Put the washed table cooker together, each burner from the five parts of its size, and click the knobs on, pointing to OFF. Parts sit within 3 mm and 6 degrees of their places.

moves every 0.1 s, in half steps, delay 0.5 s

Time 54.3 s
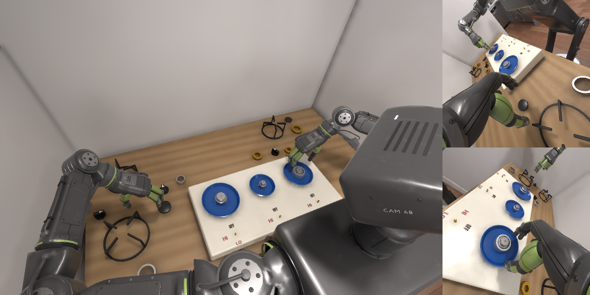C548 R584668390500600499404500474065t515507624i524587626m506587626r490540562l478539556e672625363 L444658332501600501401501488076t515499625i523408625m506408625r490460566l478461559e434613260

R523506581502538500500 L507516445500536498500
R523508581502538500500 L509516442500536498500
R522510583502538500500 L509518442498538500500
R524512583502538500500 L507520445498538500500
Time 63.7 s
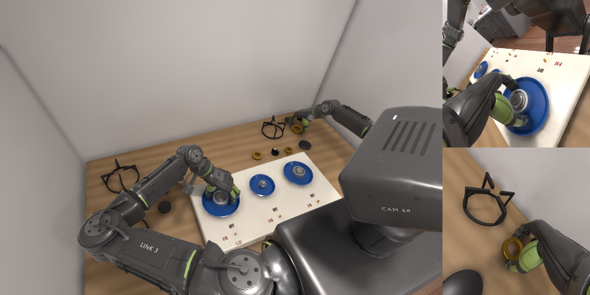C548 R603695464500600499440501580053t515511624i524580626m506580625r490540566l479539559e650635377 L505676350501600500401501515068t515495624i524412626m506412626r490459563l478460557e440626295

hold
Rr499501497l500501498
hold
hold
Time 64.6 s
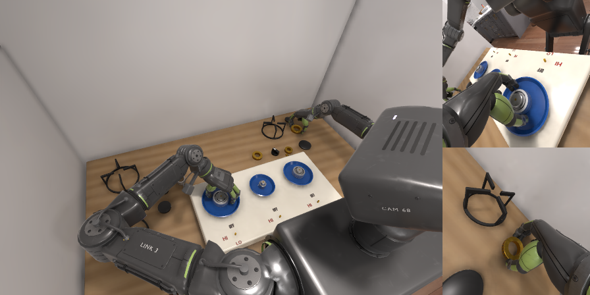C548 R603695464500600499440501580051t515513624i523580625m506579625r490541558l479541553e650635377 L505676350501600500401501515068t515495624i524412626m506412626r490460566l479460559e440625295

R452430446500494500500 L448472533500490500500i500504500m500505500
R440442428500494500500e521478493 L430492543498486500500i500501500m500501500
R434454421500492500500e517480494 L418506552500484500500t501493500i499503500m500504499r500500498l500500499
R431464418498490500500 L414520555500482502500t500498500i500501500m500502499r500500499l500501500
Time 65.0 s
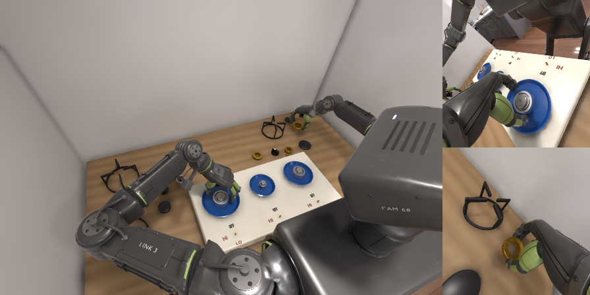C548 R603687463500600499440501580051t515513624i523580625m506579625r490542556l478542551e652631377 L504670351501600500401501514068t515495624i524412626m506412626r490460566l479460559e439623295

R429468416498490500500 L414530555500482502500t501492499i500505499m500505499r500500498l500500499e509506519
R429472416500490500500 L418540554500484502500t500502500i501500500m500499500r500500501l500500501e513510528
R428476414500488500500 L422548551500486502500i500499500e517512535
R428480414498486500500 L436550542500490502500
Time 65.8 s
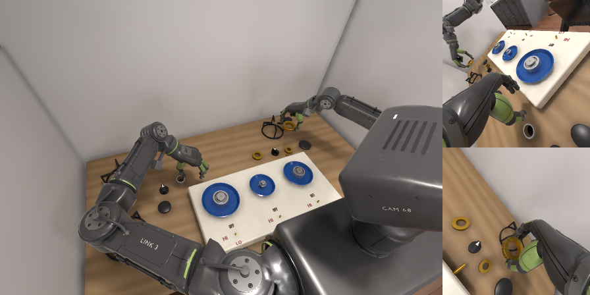C548 R581667438500600500432501574051t515513624i523579625m506579625r490543556l478542551e659624375 L478669369501600499400501495049t515484624i524420625m506421625r490460565l478461558e441622299

R428490412500482500500e452500524 L500504498
R428492412499484502500
R428494414499486502500 L501498498
R429496416500486500500
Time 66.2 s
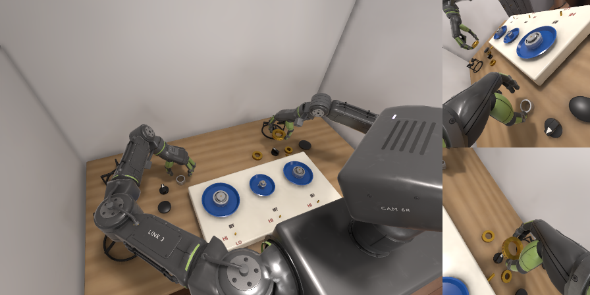C548 R563663417501600500424501565051t515513624i523579625m506579625r490543556l478542551e654625378 L464680379501600499401501489055t515488624i524418625m506418625r490460566l478461559e445626306

R429496416500486500500
R428498414500488500500
R430500414500490500500
R430502414500492502500
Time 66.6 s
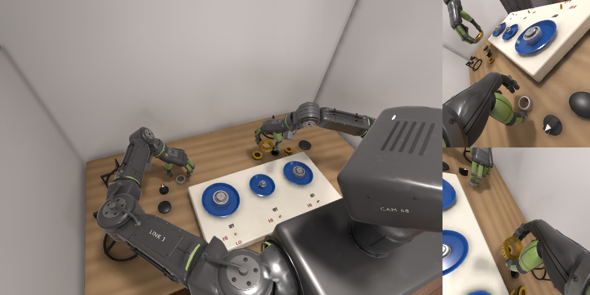C548 R549661401501600500417501556051t515513624i523579625m506579625r490543556l478542551e644626383 L463683379501600500401501488055t515488624i524418625m506418625r490460566l478461559e445627306

R429504416499492502500e407504499
R431508416498494500500
R434510419500496500500
R442516428
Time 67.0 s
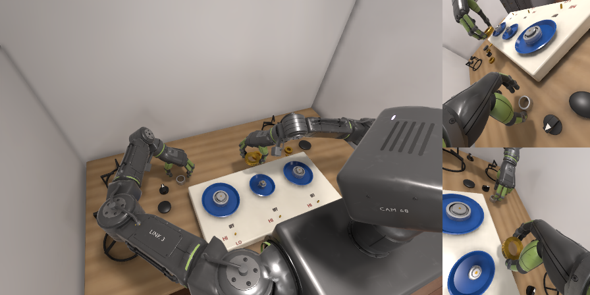C548 R531661381500600500411501546051t515513624i523579625m506579625r490543556l478542551e627628387 L463683379500600500401500488055t515488624i524418625m506418625r490460566l478461559e445627306

R456518443500498502500
R473518463
R487516480
R496510491
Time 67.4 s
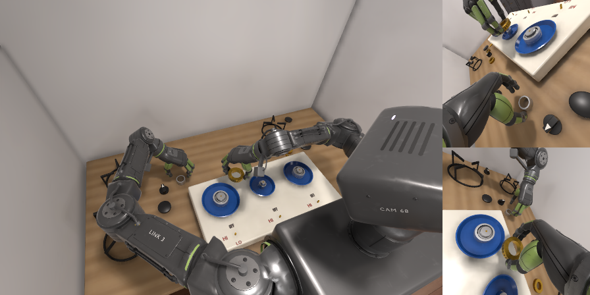C548 R517662365500600499409500541051t515513624i523579625m506579625r490543556l478542551e606629387 L463683379500600500401500488055t515488624i524418625m506418625r490460566l478461559e445627306

hold
R501498498
hold
hold
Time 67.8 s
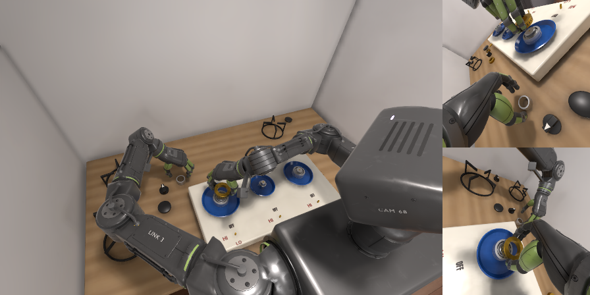C548 R505667350500600500408500539051t515513624i523579625m506579625r490543556l478542551e592632383 L463683379501600500401501488055t515488624i524418625m506418625r490460566l478461559e445627306

hold
hold
hold
R504498501 L504498499
R506498501 L506496499
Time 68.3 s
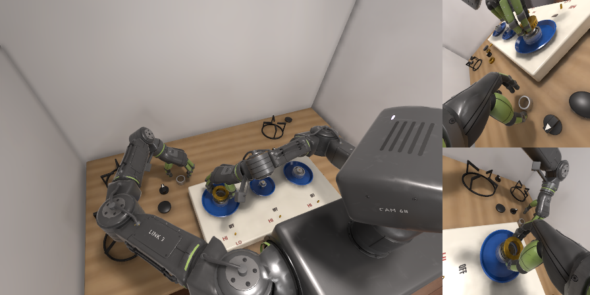C548 R504669349500600499408500539051t515513624i523579625m506579625r490543556l478542551e590634382 L463683379500600500401500488055t515488624i524418625m506418625r490460566l478461559e445627306

R506498501
L504496499
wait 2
R503500497500500498500
R503506497
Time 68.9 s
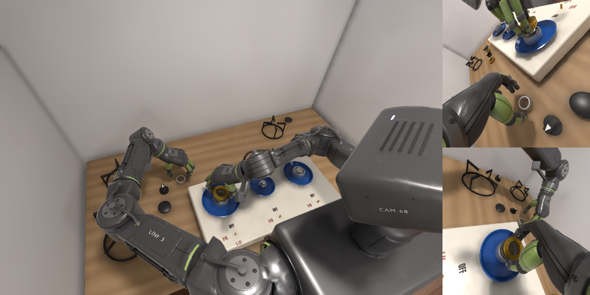C548 R504669349500600499408500539051t515513624i523579625m506579625r490543556l478542551e591634382 L464683379501600500401500488055t515488624i524418625m506418625r490460566l478461559e445627306

R504514499
R504518499
R504516499
R502510500
R502504500
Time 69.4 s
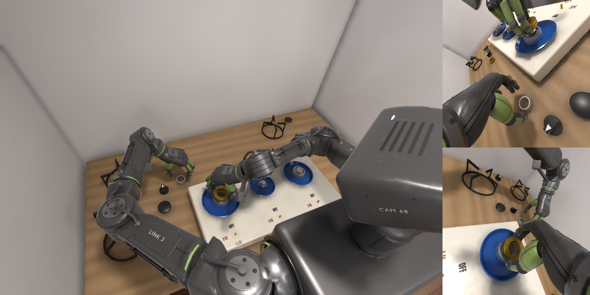C548 R504669349501600499408501539051t515513624i523579625m506579625r490543556l478542551e591634382 L464683379500600500401500488055t515488624i524418625m506418625r490460566l478461559e445627306

hold
hold
Rt500508499i500497500m500495499 L504512499
Rt500499500i500499500m500499500 L504526499
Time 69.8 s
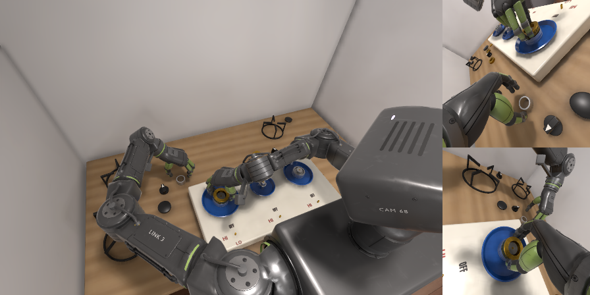C548 R504673349501600499408501539051t515513624i523580625m506579625r490543556l478542551e592636382 L464683379500600500401500488055t515488624i524418625m506418625r490460566l478461559e445627306

Rt500498500i500502500m500502500 L504534499
Rt500496500i500504500m500504500 L502532500t500494500i500506500m500505500
Rt500494500i500508500m500508500r500499502l500499501 L501526498t500488500i500512500m500511500
Rr500496504l501497503 L503514497t500488500i500512500m500512500
Rt500497500i500504500r500499505l501498505 Lt500489500i500512500m500511500
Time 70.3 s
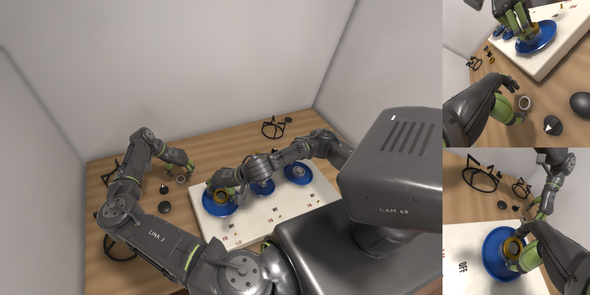C548 R504674349501600499408501539052t515513624i524580625m506579625r490543556l478542551e592636381 L464684379500600500401500488055t515488624i524418625m506418625r490460566l478461559e445627307

Rr500499503 Lt500498500i500502500m500501500
Rr500500506l500500502 L502498500t500493498i499502499m500502499r500499498l501500498
Rl500500503 Lt501486496i499504498m500504498r500500497
Rr500500504 Ll501499497
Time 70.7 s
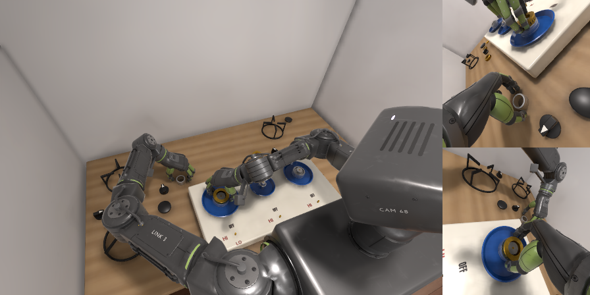C548 R504674349501600499408501539060t515508624i524584625m506584625r490543556l478542551e592636381 L464691379501600500401501488045t515483625i524423626m506423625r490460566l478461559e447631307

Rr500500502l500500503 Lt501486497i499508499m500508498r500500497
Lr500500497l501500498
Lr500500497l500500498
R504496499 Lr500500497l500500498
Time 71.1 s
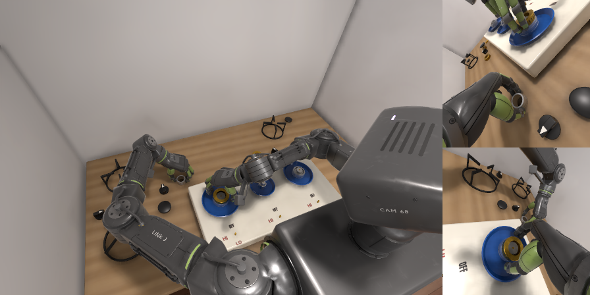C548 R504674349501600499408501539067t515505624i524588625m506588625r490541561l479539556e592636381 L464692379500600500401500488034t515478625i524430626m506429625r490460566l478461559e447631307

R504482499
R507464503 L501494498r500499497l500499498
R525460517 L503478497
R545468534t500495500i500505500m500505500e550476521 L510460498e492478502
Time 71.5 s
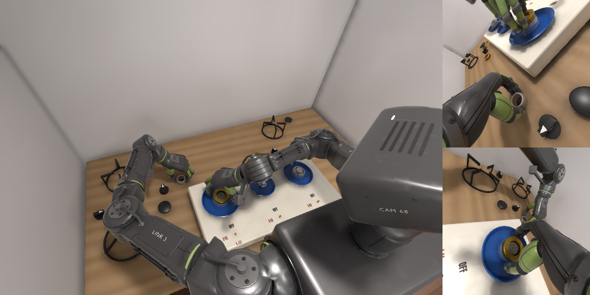C548 R504674349501600499408501539067t515505624i524588625m506588625r490540566l478539559e592636381 L464692380501600500401501488032t515476624i524430626m506429625r490460562l479460556e447631307

R568478552 L528444495r500499498l500499498
R583486565 L550436492
R588494569m500502500 L573436489
R588498569i500501500 L587440486r500498499
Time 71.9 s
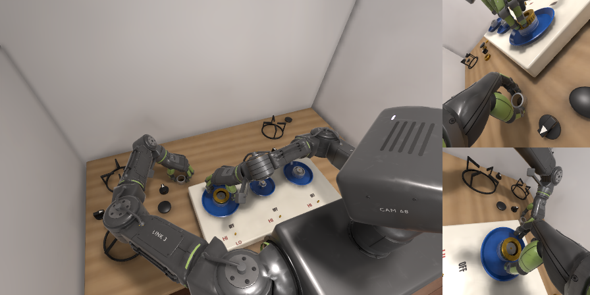C548 R505670350501600499408501539067t515505624i524588625m506588625r490540566l478539559e592635382 L464692379501600500401501488032t515476624i524430626m506430625r490460559l479460554e447631307

R586502568 L595448484
R586504570 L599456483e502486510
R586508568 L601462484e506486517
R586508570 L603466484e509488522
